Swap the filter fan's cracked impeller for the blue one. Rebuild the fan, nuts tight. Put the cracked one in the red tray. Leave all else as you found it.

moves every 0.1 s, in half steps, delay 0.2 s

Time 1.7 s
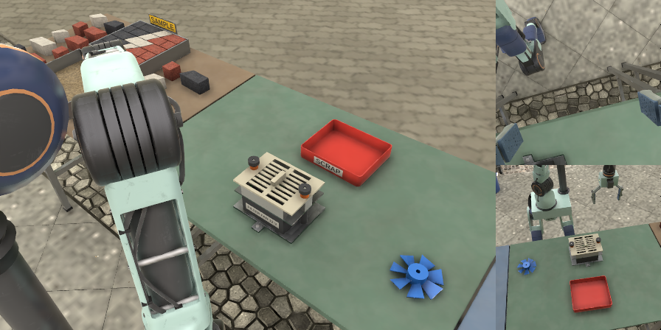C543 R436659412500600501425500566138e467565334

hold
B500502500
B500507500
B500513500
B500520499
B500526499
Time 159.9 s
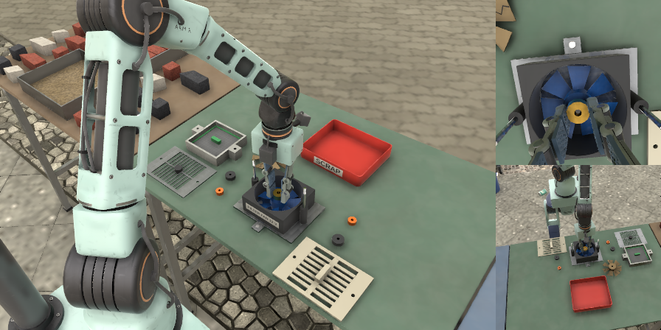C543 R506686427500600500584500446025e456557388

R500500500500500500500
hold
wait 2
R500500500500498500510
hold
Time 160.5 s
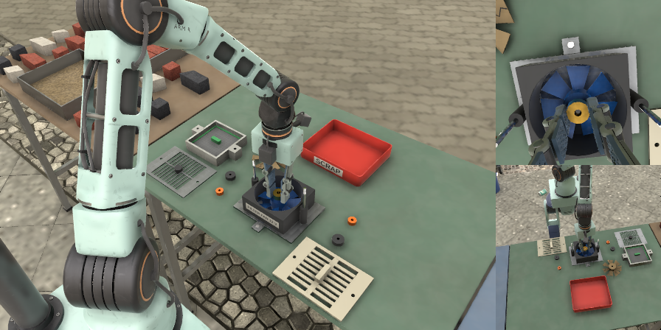C543 R506686427500600500584500445025e456557388

hold
hold
R499500502500480500500
R500500504500434500500
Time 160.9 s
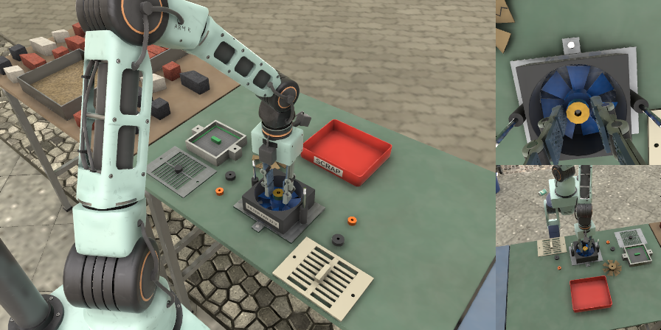C543 R506686427500600500584500446035e456557388

R500498504500396500500
R501498503500384500500
R500500500502382501500
R501500498499380502500
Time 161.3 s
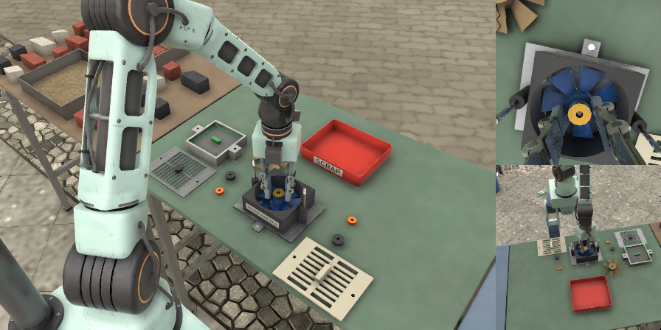C543 R506686428500600500599500487035e459556386

R501500498500380500500
R500500500502382501500
R500500500500382500500
R500500500500380500500
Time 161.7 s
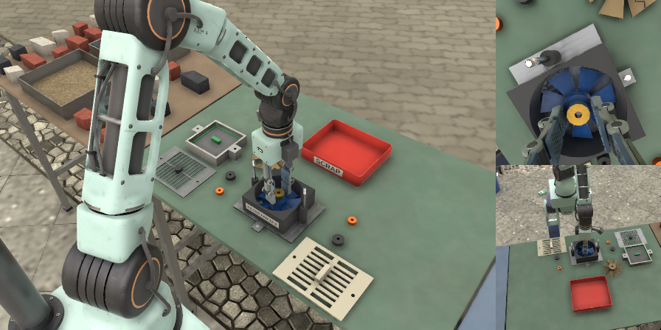C543 R506686428500600500572500569035e464555382

R500500500499382502500
R501500498499380502500
R500502500500382500500
R500502500502382501500
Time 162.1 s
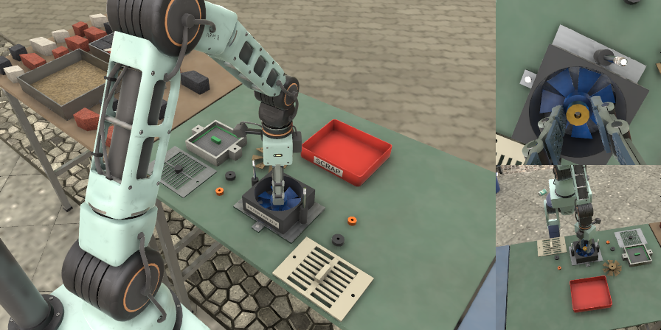C543 R506686428500600500491500600035e470554378

R500500500502380501500
R501500498500382500500
R498500499500380500500
R500500500500382500500
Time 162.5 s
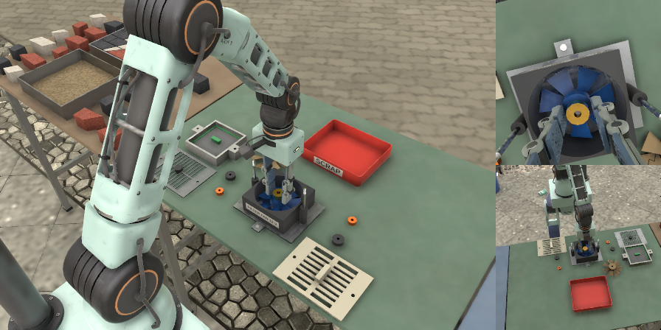C543 R506686428500600500417500556035e475554374

R503500499500380500500
R500500500500380500500
R500500500500382500500
R500500500499382502500
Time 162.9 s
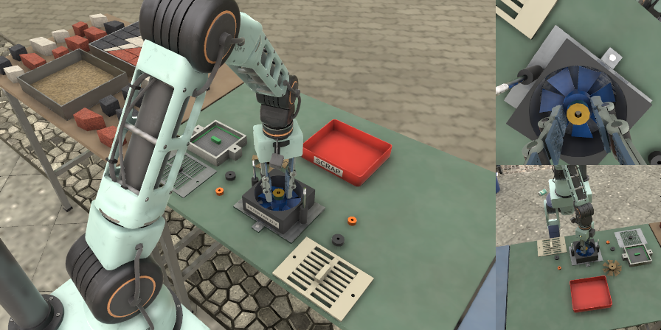C543 R506686428500600500405500469035e481555371

R500500500499382502500e538512477
R500500500502382501500
R501502498502382501500
R501500498500380500500
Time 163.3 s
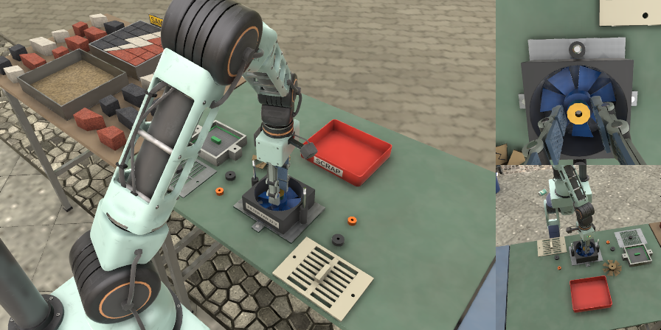C543 R506686428500600499465499406035e488557366

R500500500500382500500
R500500500500380500500
R500502500500400500500
R500502500502446501500
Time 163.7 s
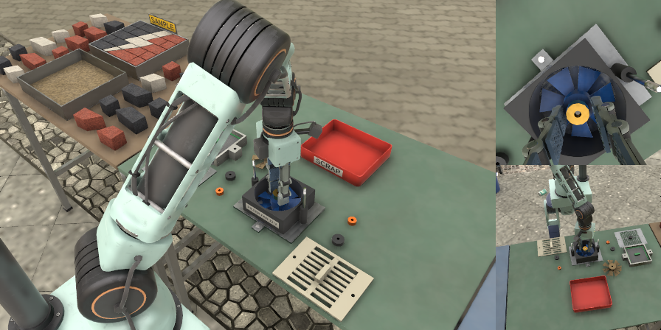C543 R506686428500600500551500414035e495560361

R500500500
R500500500500498500500
R500500500
hold
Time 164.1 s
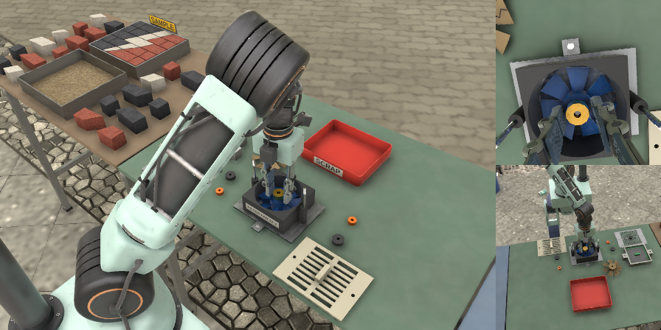C543 R506686428500600500584500446035e499562359

R500500500500502500482
R500500500
hold
hold
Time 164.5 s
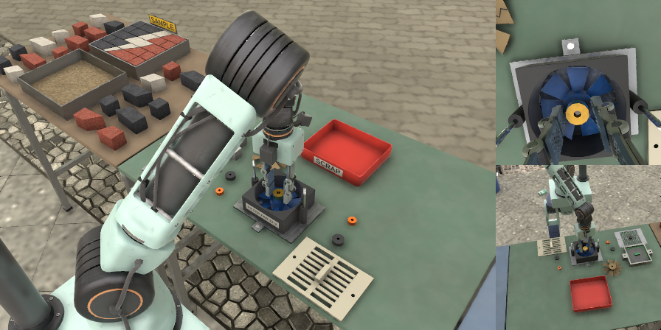C543 R506686428501600500584500446034e499562359

hold
hold
R501500498500518500500
R501500498500564500500
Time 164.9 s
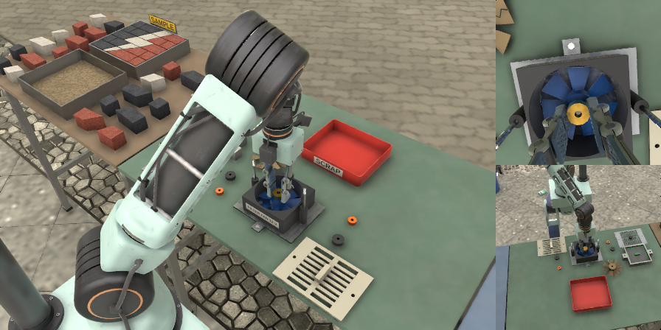C543 R506686428500600500584500446025e499562359

R500500500500604500500
R500500500498618499500
R500500500498618499500
R500500500500620500500
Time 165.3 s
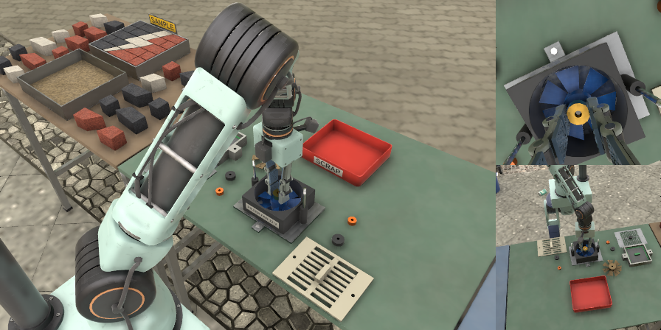C543 R506686428500600500554500416025e495560361

R500500500500620500500
R500500500498618499500
R500500500498620499500
R500500500500620500500
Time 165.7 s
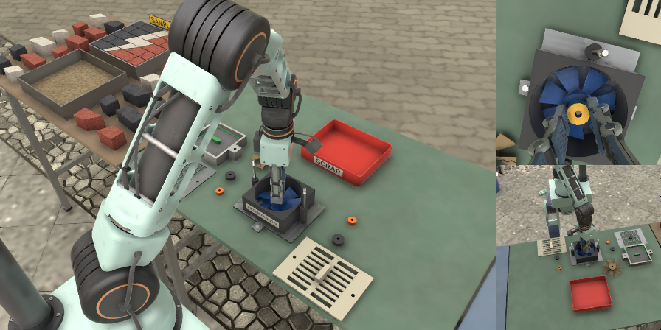C543 R506686428500600500469500405025e488557366

R500500500500618500500
R500500500497620501500
R500500500497618501500
R500500500500620500500
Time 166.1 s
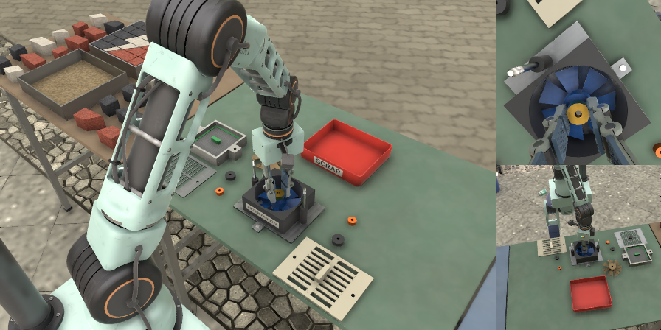C543 R506686428500600500406500466025e481555370

R498500499500620500500
R498500499500620500500
R497500501500618500500
R497498501500618500500
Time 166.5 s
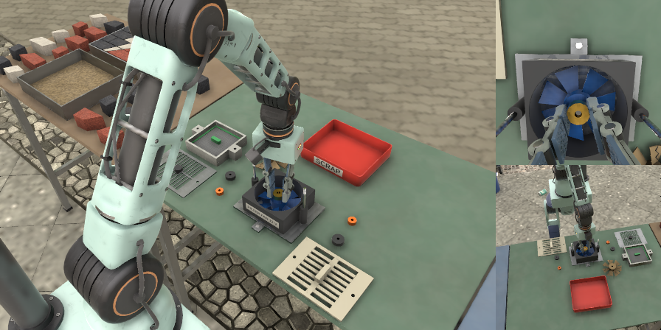C543 R506686428500600500415500552025e476555374

R497498501500618500500
R497498501500618500500
R497498501500620500500
R497498501500620500500
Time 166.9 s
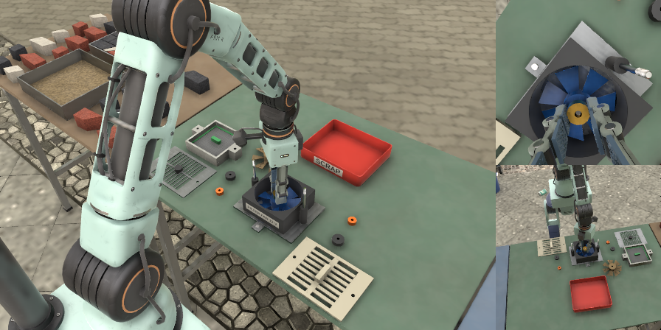C543 R506687427500600501487500599025e470554378

R497498503500620500500
R498498504500618500500
R498498504500620500500
R498498504500620500500
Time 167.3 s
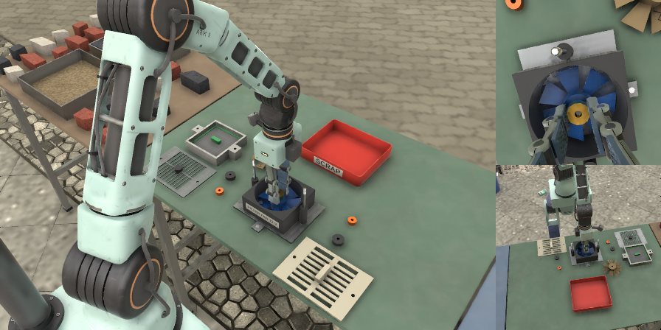C543 R506687427500600500570499572025e464555382

R498498504500618500500
R498498504500618500500e478506517
R498498504500600500500
R498498504500554500500
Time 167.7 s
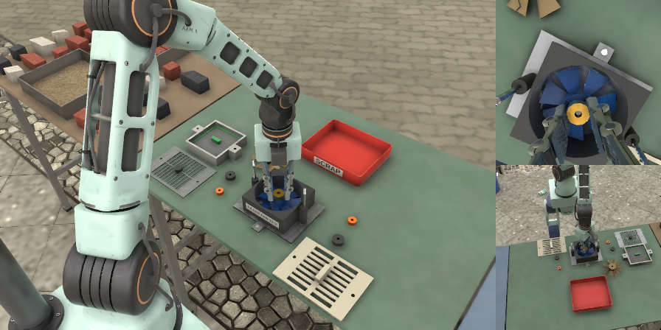C543 R506687427501600500600499490025e458556386

hold
hold
R498498504500500500510
hold
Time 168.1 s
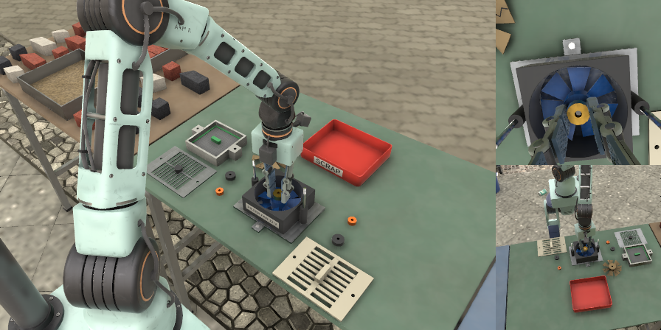C543 R506687427501600500584499446025e456557388

hold
hold
R500500500500496500500
R500500500500460500500
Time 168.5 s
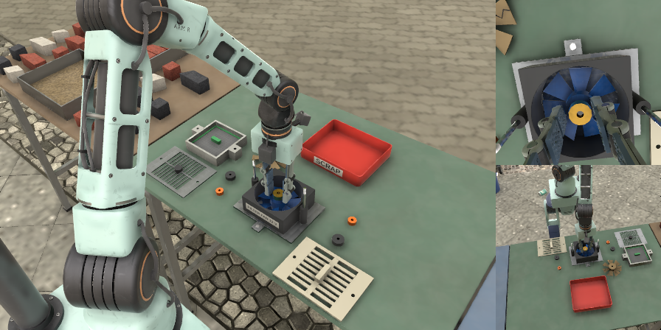C543 R506686428501600500584499446035e456557388

R501500498500414500500
R501500498499390502500
R500500500499384502500
R500500500500384500500
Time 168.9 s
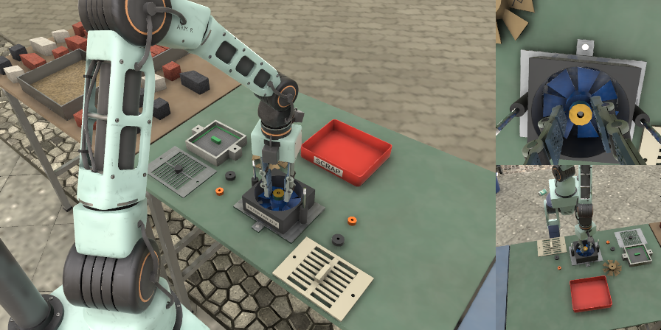C543 R506687428501600500597499474035e458556387

R501500498502384501500
R501500498502386501500
R500500500500386500500
R500500500500384500500
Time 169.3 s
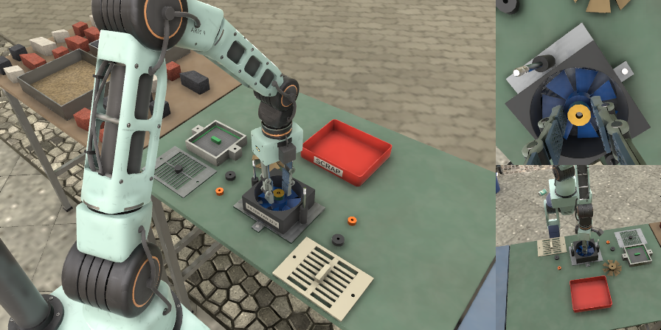C543 R506686428500600500582500558035e464555382

R500500500500384500500
R500500500500384500500
R500500500499384502500
R500500500499384502500
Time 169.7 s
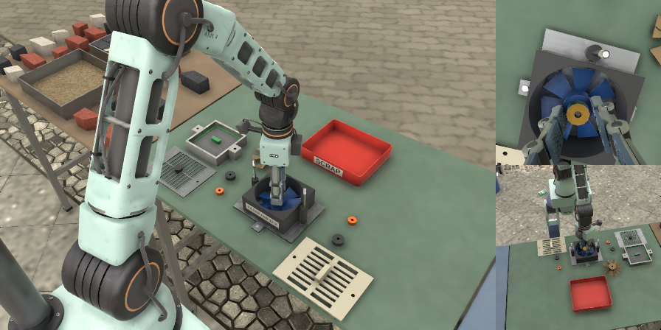C543 R506686428500600500510500600035e469554379

R501502498500384500500
R500502500502384501500
R500500500502386501500
R500500500500384500500
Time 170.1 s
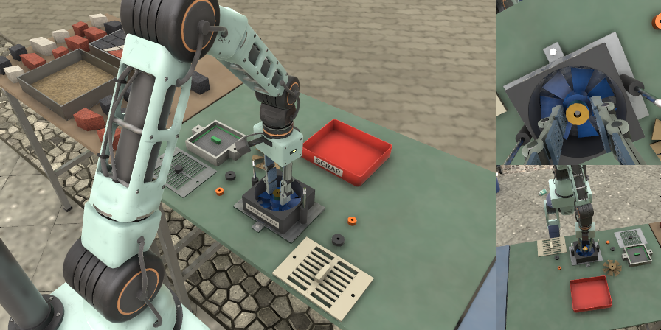C543 R506686428500600500429500571035e474554375

R500500500500384500500
R500500500500386500500
R501500498500386500500
R501500498500384500500
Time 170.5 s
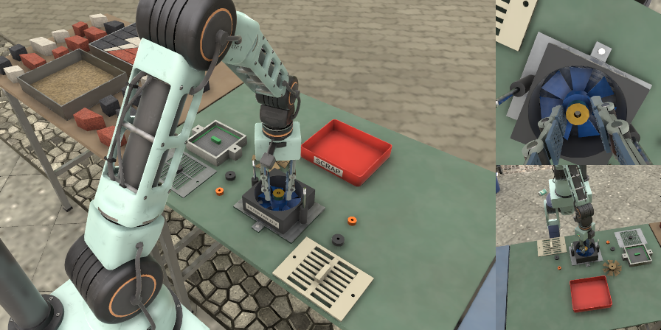C543 R506687428500600500400500491035e480555372

R500500500499384502500
R500500500499386502500
R500500500502386501500e536512476
R501500498502384501500
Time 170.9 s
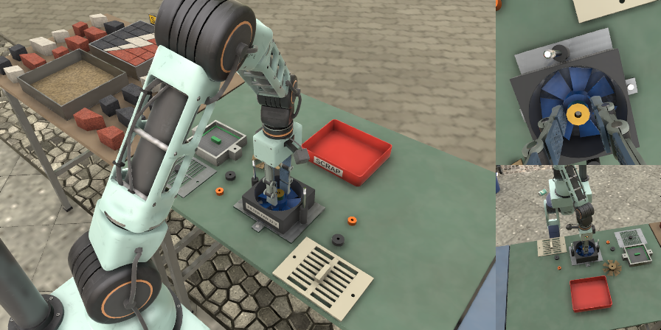C543 R506686428500600499442500418035e485556368

R501500498500386500500
R500502500500384500500
R500500500502388501500
R500500500502424501500
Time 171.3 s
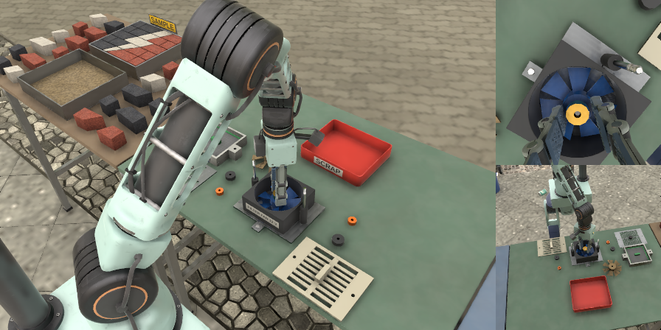C543 R506686428500600500525500403035e493559363

R500500500500468500500
hold
hold
R500500500500502500482
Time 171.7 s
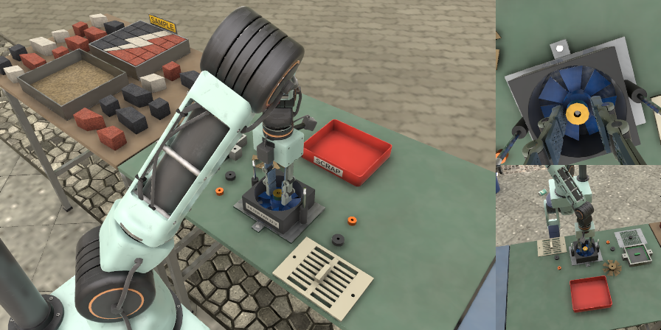C543 R506686428500600500573500432035e498562360

hold
hold
hold
hold
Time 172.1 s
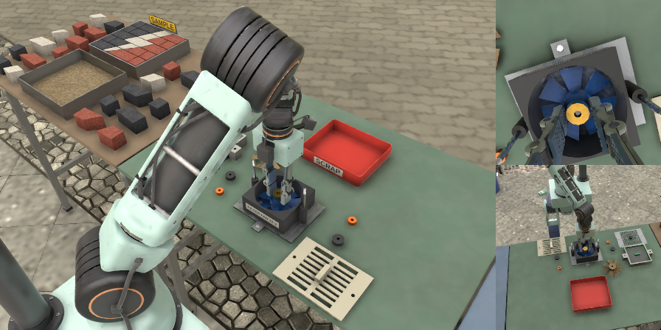C543 R506687428500600500573500431027e498562360

hold
R503500499500504500500
R501500498500538500500
R500500500500582500500
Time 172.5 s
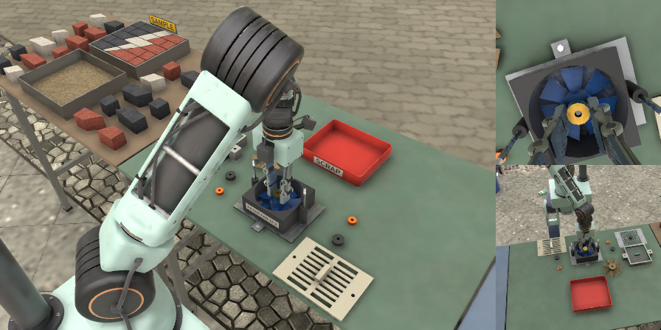C543 R506687428500600500573500431026e498562360

R500500500500608500500
R500500500498614499500
R500500500498614499500
R500500500498614499500
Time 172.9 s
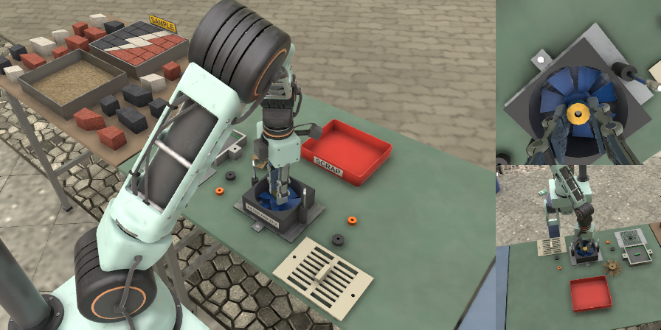C543 R506687428500600500530500404026e493559363

R500500500498612499500
R500500500498612499500
R500500500498614499500
R500500500498614499500
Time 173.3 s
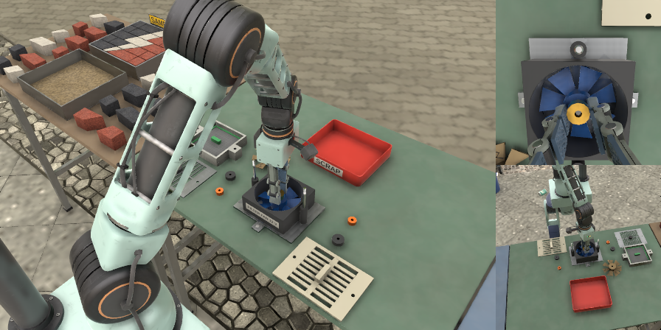C543 R506687428500600500448500415026e486557367

R500500500500614500500
R500500500500614500500
R500500500500612500500
R498500499500612500500
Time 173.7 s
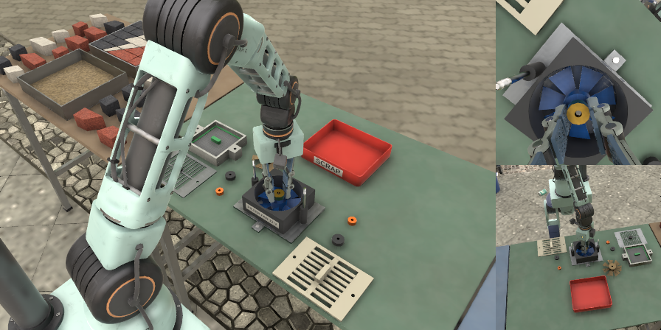C543 R506687428500600500401500484026e480555371

R498500499500614500500
R498500499499614502500
R497500501499614502500
R497500501498614499500
